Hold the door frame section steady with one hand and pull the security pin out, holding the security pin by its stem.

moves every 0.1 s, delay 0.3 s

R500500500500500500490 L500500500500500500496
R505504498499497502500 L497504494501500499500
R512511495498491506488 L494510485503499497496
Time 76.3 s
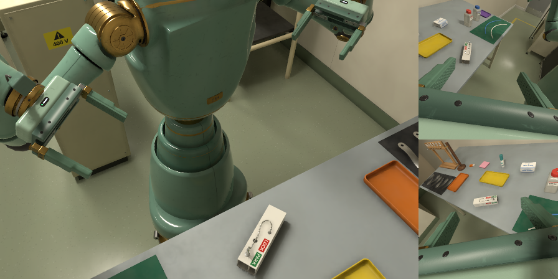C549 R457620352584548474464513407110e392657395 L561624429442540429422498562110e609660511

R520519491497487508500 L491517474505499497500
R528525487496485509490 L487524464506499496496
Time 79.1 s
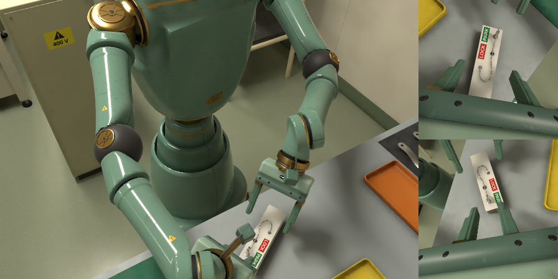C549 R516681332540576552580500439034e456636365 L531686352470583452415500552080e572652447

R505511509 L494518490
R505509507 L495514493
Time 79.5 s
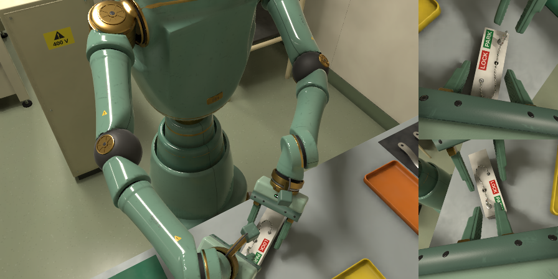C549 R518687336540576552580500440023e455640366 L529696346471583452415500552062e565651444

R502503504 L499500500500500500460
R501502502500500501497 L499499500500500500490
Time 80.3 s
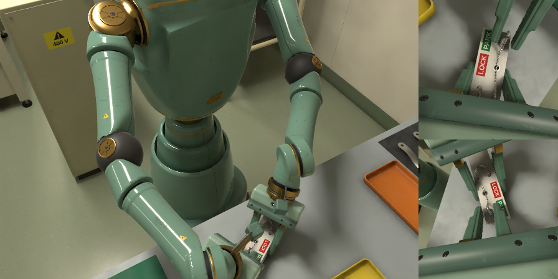C549 R520691338539576552580501439020e455643367 L528699344471583452415500552045e560651442

hold
hold
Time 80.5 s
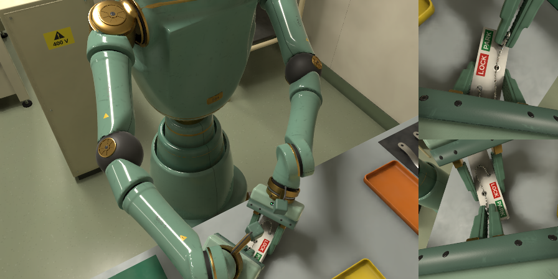C549 R520690338539576552580501439005e455643367 L528699345471583452415500552045e560651442

hold
R499498501 L500501500
R499496501 L500502500
R499491501
R500485501
R500478501
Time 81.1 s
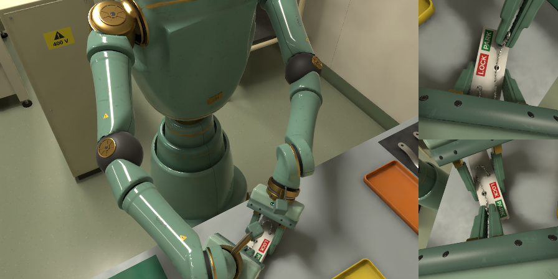C549 R520690338539576552580500439005e455643367 L528699345471583452415500552045e560651442

R500473501
R499474501
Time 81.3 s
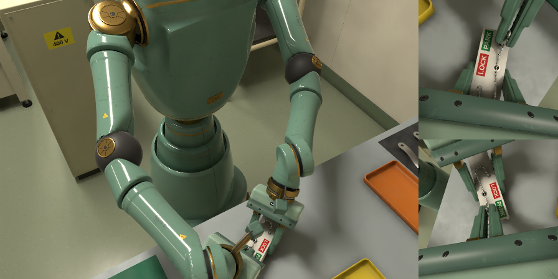C549 R520689338539576552580500439005e454643367 L527699344471583452415500552045e560651442

R500478500
R500487500
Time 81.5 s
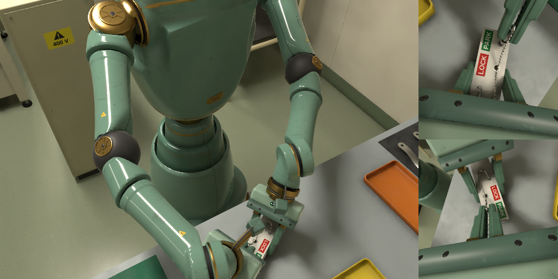C549 R520685338539576552580500439005e453641366 L528699344471583452415500552045e560651442

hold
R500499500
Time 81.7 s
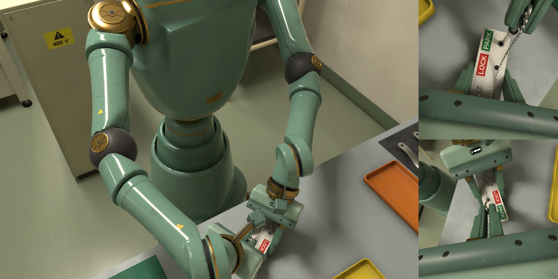C549 R520679339539576552580501439005e452639366 L528699344471583452415501552045e560651442

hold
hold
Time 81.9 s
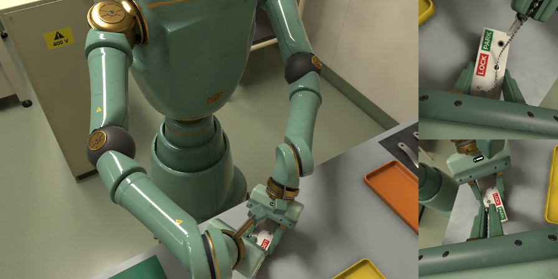C549 R520676339539576552580501439005e452637365 L528699344471583452415501552045e560651442

hold
hold
